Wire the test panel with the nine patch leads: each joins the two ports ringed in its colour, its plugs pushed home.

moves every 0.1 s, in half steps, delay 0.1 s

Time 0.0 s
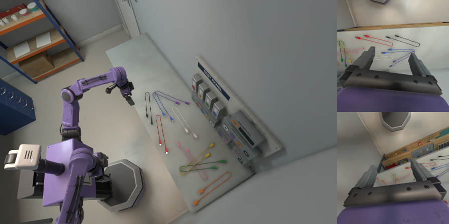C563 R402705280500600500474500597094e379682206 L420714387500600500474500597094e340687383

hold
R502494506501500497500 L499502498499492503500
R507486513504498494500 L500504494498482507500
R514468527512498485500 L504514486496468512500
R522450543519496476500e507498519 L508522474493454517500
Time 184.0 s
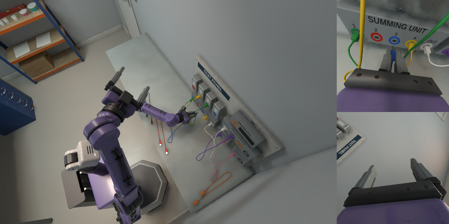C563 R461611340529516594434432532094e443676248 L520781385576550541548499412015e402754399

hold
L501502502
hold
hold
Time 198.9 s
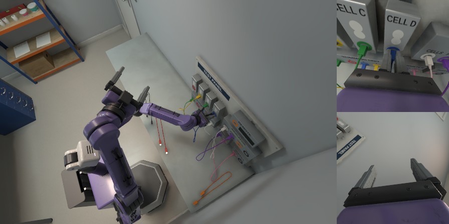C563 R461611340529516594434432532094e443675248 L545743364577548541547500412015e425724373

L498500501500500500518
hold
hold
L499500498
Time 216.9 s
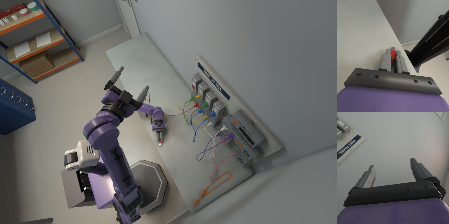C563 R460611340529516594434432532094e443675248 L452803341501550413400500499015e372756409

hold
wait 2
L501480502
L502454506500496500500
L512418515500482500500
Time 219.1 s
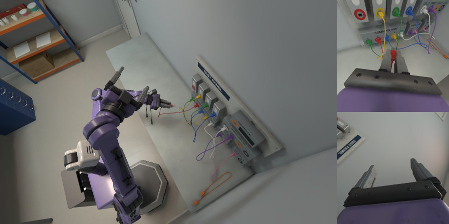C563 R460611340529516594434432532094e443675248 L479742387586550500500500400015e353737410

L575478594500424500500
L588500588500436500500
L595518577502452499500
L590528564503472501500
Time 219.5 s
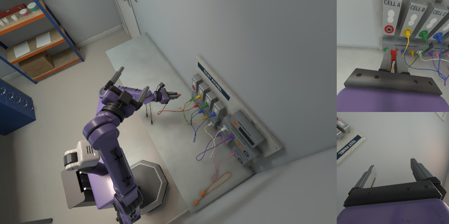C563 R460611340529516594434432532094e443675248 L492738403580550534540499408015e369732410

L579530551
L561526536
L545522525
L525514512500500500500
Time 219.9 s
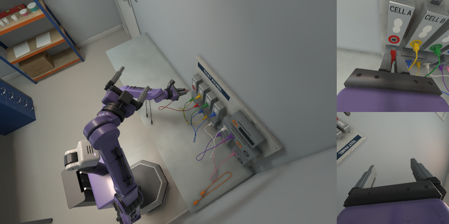C563 R460611341529516594434432532094e443675248 L505742411576550541548500412015e383731408

hold
L503504501
hold
hold
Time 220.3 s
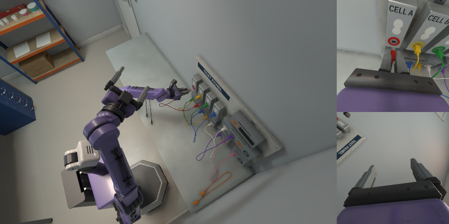C563 R460611340529516594434432532094e443675248 L508743412576550541548500412015e385732407

hold
hold
L513500506
L524500513
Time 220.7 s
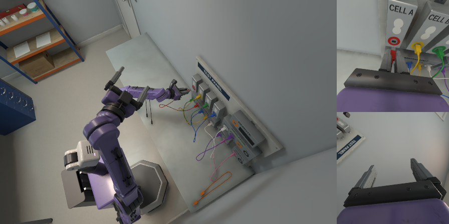C563 R460611340529516594434432532094e443675248 L508743412576550541548500412015e385732407

L529500517501500497500
L527500516
L522500514
L519498510e517506494
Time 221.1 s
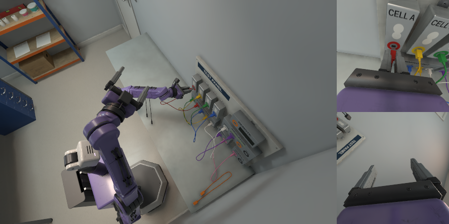C563 R461611340529516594434432532094e443675248 L512744415576549541548500412015e388732406

L518498509e517508494
L518498509
L520498510
L520498510
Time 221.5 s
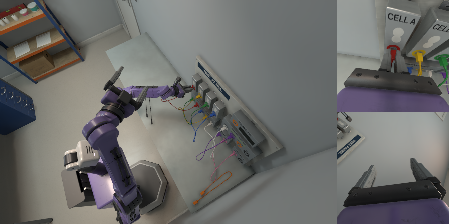C563 R460611340529516594433433532094e442676248 L515744416576550541548500412015e391733405

L521500512
L523500511
hold
R507502502 L518500509
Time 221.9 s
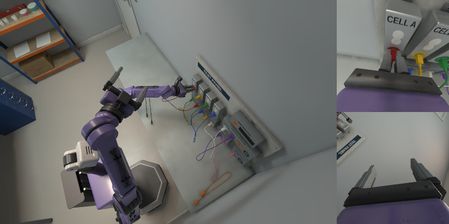C563 R459611340529516594433433532094e442676248 L516744417576551541548500412015e393733404

hold
hold
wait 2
L513500506
L508500504
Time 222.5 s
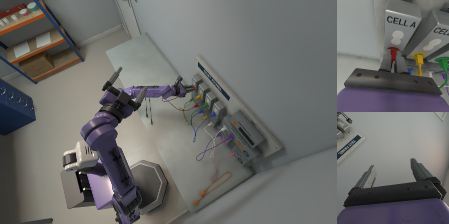C563 R459610340529516594433433532094e443676248 L516743417575551541548500412015e394733404

L503500501
L499500498
L496500499
R500500500 L495500498
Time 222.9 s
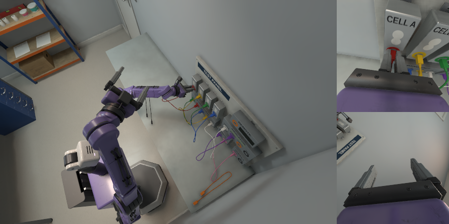C563 R460611340529516594434432532094e443676248 L516744417576550542548500412015e393733404

hold
hold
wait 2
L497498499
hold
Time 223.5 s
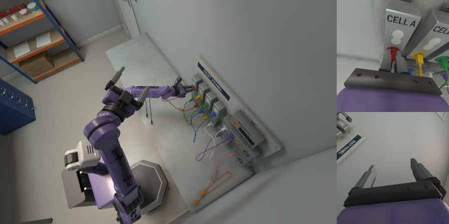C563 R461611341529516594434432532094e443676248 L516744417577549542548500412015e392733405

hold
hold
L497498499500500500518
hold
hold
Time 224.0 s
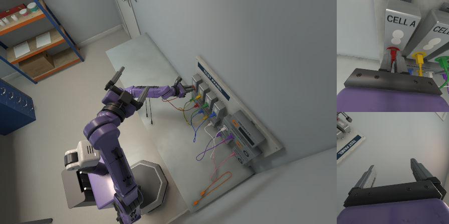C563 R461611341529516594434432532094e442676248 L516744417577549541548500412017e392733405

hold
hold
R502500499
hold
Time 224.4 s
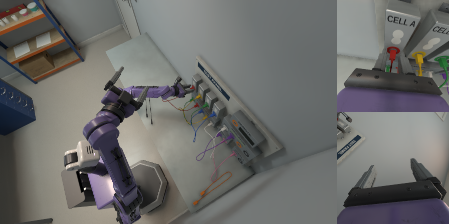C563 R460611340529516594434432532094e442676248 L515743417577549541548500412033e392733405

hold
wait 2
L478494486
L452488472
L419478456
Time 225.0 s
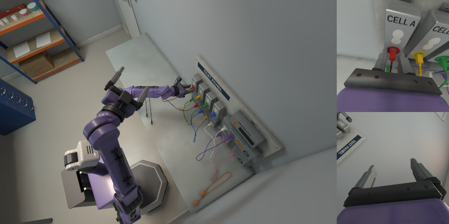C563 R461611340529516594434432532094e443676248 L515743416577549541548500412033e391733405

L394472446
L376472442501508502500
L366482443499518504500
L370508455496538512500
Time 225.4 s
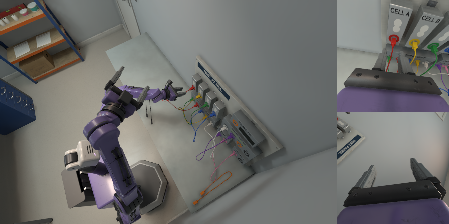C563 R460611340529516594434432532094e443676248 L499739408577549541547500412033e378731409

L379534464493556524517
L395552473490566533500
L406560480491568541500
L414564484494568544500
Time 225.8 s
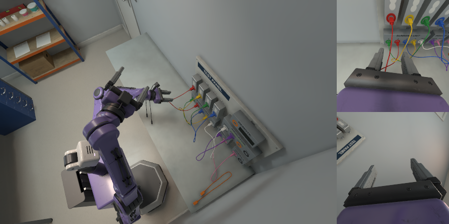C563 R460611340529516594434433532094e443676248 L478743401579558518522501402050e356735410

L417566487499570545500
L418568489503572539500
L416572491507576532500
L417576493504578518500
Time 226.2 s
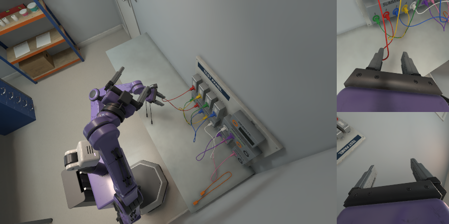C563 R461611340529516594434432532094e443676248 L463754399563577489482501402050e348737409

L420578494499578503500
L428576493489576487500
L433572492479572478500
L439568490471570472500
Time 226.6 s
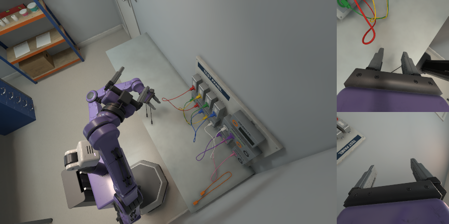C563 R460611340529516594434432532094e443676248 L450767398549579464440500420050e341740407

L443566488467568471500
L447564489464564477500
L452564489466562482500
L458562489475556488500
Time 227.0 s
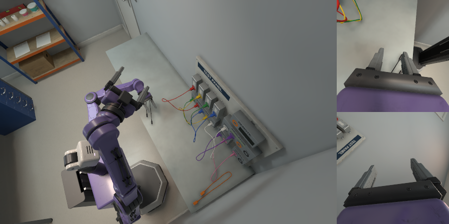C563 R460611340529516594434432532094e443676248 L439779396539563432413500450050e339743407

L466558488482550491500
L475548488490538495500
L483540489496528499500e534512505
L491524493498516501500e520512503
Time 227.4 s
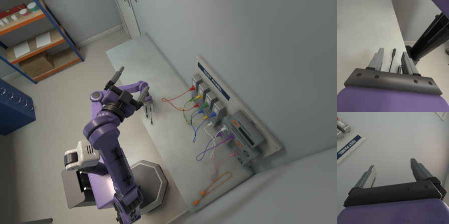C563 R460611341529516594434432532094e443676248 L433789394519551416402500478050e346744409

hold
hold
hold
hold
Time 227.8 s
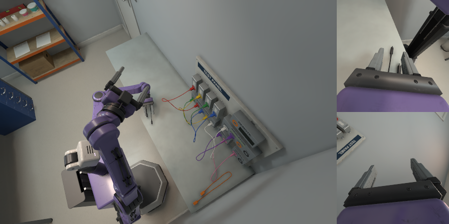C563 R460611340529516594434432532094e442676248 L432792393513550414401500485050e349746410

L503508484500502500475
L506518468500504500500
L508528455500506500500
L508534455
L506538458502504499500
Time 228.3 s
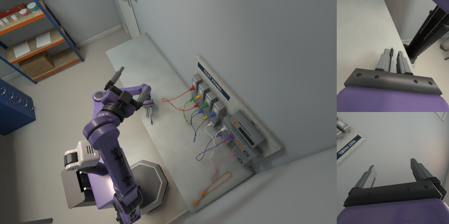C563 R460611340529516594434432532094e442676248 L433795389511550414401500487025e350746410

L505542465
L502538476
L500530487
L500518494
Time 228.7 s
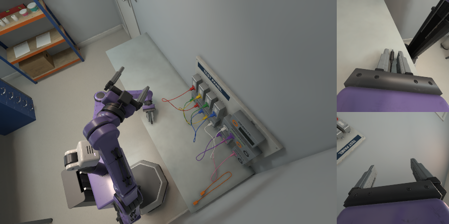C563 R460611340529516594434432532094e442676248 L434802383510551414401500489025e351748410

hold
hold
L500502500500502500475
hold
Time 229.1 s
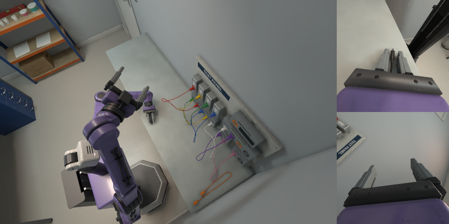C563 R460611340529516594434432532094e443676248 L434803382510551414401500489025e351748410

hold
L502502499
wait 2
L503478497500498500500
L509452495500496500500
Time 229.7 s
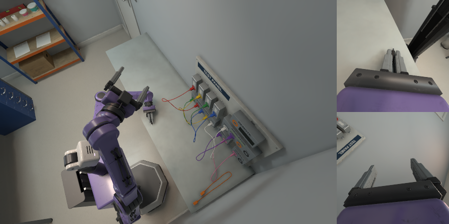C563 R460611340529516594434432532094e443676248 L434803382509550414401500490011e352748410

L521416486500488500500
L536396477500476500500
L558384461500462500500
L578382449500450500500
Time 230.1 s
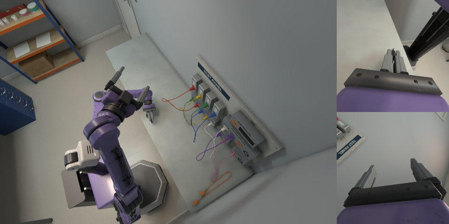C563 R460611341529516594434432532094e442676248 L437792380514551415401500483011e349746409

L595388439500440500500
L606398433499434498500
R500500500 L608414433499430498500
L603428436497430499500
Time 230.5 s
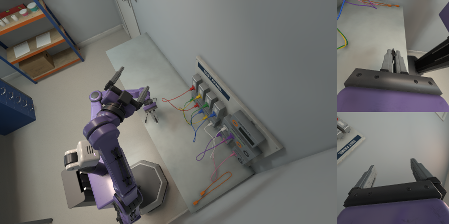C563 R460611340529516594434432532094e442676248 L452773371540552424412500453011e346743409

L588444448497438497500
L569458461499448496500
L546474475499462496500
L529484486499472498500
